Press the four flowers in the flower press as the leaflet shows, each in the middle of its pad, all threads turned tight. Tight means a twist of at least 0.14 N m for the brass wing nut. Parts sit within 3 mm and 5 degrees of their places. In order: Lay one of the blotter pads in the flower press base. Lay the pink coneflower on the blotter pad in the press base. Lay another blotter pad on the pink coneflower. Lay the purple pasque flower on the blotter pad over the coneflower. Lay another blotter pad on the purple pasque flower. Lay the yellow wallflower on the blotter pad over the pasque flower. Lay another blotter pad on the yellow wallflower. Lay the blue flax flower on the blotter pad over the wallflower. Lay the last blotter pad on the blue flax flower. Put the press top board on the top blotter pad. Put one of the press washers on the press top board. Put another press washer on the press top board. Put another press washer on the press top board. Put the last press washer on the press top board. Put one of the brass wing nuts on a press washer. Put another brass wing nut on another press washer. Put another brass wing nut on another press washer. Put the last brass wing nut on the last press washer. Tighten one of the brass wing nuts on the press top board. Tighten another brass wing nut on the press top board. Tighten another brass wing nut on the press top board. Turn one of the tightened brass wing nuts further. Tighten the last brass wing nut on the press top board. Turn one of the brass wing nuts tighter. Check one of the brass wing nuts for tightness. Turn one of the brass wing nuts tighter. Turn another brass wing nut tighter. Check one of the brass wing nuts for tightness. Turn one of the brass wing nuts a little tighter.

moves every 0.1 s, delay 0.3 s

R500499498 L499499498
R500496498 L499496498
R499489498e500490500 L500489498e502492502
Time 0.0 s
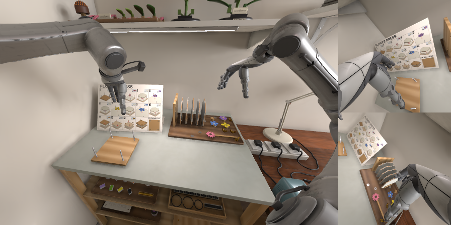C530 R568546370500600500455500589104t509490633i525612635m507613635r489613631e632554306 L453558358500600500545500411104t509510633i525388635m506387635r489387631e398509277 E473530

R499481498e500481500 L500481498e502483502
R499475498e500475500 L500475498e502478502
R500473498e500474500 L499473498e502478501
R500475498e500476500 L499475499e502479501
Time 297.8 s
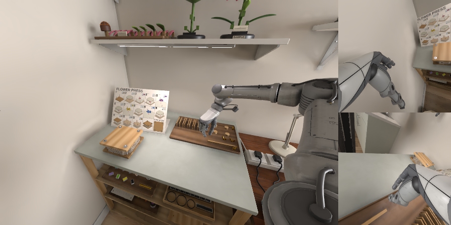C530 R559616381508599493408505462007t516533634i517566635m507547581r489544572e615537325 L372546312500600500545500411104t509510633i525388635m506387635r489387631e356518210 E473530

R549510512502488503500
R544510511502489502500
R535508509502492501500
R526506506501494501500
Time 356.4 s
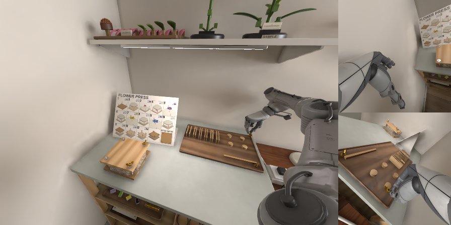C530 R629625396500600500401500512000t518544632i518557633m507549567r489546560e621552322 L383546290500600500545500411104t509510633i525388635m506387635r489387631e356518192 E473530

R451486492500497500500t503532483
R446486491500497500500t503532482
R444486490500496501500t503532482
R443487489499496501500t503532482
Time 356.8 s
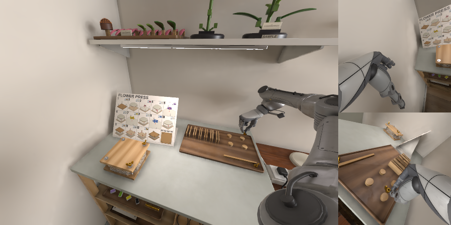C530 R617622395501600499400501508000t518544632i518557633m507549567r489546560e624547317 L383546290500600500545500411104t509510633i525388635m506387635r489387631e356518192 E473530

R443488489499496501500t503532483
R443488488499496501500t503532483
R443489487499497501500t503532482
R444490487500497501500t503532482
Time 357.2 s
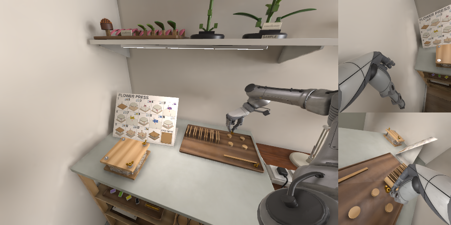C530 R593617391501600498400501503000t518544632i518557633m507549567r489546560e626540313 L383546290500600500545500411104t509510633i525388635m506387635r489387631e356518192 E473530

R444490487500497501500t503532482e493500510
R444490487500496501500t503532483
R444491486499496501500t503532483
R444492486499497501500t503532482i507468479
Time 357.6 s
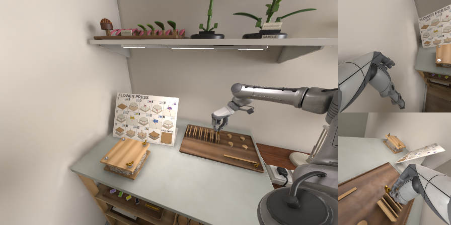C530 R570613386501600498400501498000t518544632i518557633m507549567r489546560e625538313 L383546290500600500545500411104t509510633i525388635m506387635r489387631e356518192 E473530

R444492486500497501500t503532482
R444493486500497501500t503532482
R444493485500497501500t503532483e481508522
R444493485500497501500t503532483e478506523
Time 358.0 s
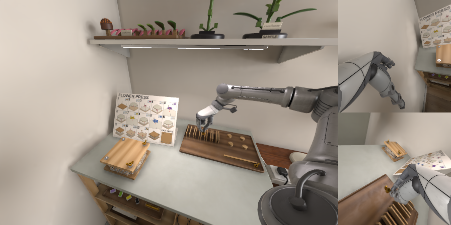C530 R546609381501600497400500493000t518544632i518557633m507549567r489546560e622540319 L383546290500600500545500411104t509510633i525388635m506387635r489387631e357518192 E473530

R444493484500497501500t503532483
R445494485500498501500t503532483
R445495485500498501500t503532483
R445495484500498501500t503532483
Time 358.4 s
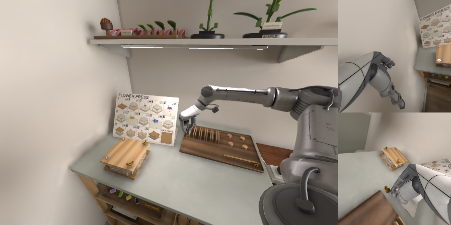C530 R522607375501600496401500489000t518544632i518557633m507549567r489546560e614543327 L383546290500600500545500411104t509510633i525388635m506387635r489387631e357518192 E473530

R445496484501498501500t503532483
R445497484501498502500t503532483e463507523
R445497484t503532483
R445497484501498502500t503532483
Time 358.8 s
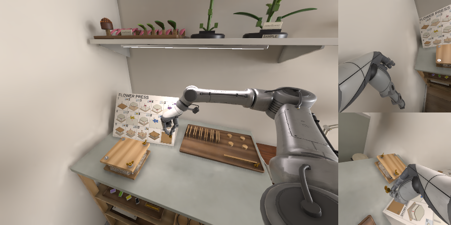C530 R499605369500600496401500486000t518544632i518557633m507549567r489546560e603547337 L383546290500600500545500411104t509510633i525388635m506387635r489387631e357518192 E473530

R445498484t503532483
R445499484t503532483
R446500484501499502500t503532483e453506514
R446501483t503532483e450506512
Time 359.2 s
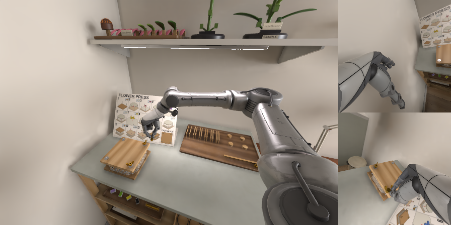C530 R475604363499600497402498483000t518544632i518557633m507549567r489546560e587550346 L383546290500600500545500411104t509510633i525388635m506387635r489387631e357518192 E473530

R447502484501499502500t503532483e450506509
R448503484501499502500t503532483
R451506485t503532483
R456506487502500502500t503532483
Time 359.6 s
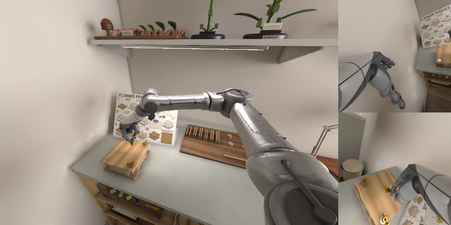C530 R452605356498600497402497481000t518544632i518557633m507549567r489546560e567553352 L383546290500600500545500411104t509510633i525388635m506387635r489387631e357518192 E473530

R465506489t503532483
R474505491t503532483
R484504495501499501500t503532483
R491503498t503532483
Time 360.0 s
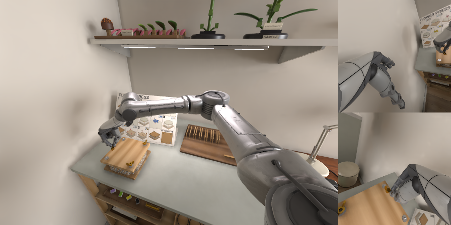C530 R431607350497600498402496480000t518544632i518557633m507549567r489546560e547556354 L383546290500600500545500411104t509510633i525388635m506387635r489387631e357518192 E473530

R497501499500500501500t503532483
Rt503532483
Rt503532483
Rt503532483
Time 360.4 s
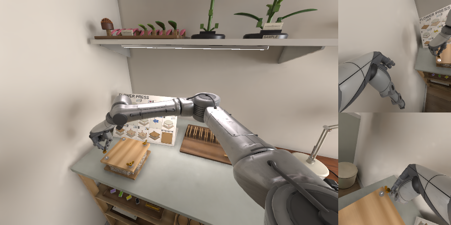C530 R424609348496600499402496479000t518544632i518557633m507549567r489546560e539558354 L383546290500600500545500411104t509510633i525388635m506387635r489387631e357518192 E473530

Rt503532483
Rt503532483
Rt503532483
Rt503532483
Rt503532483
Rt503532483
R502499500t503532483
R503499500t503532483
Rt503532483
Rt503532483
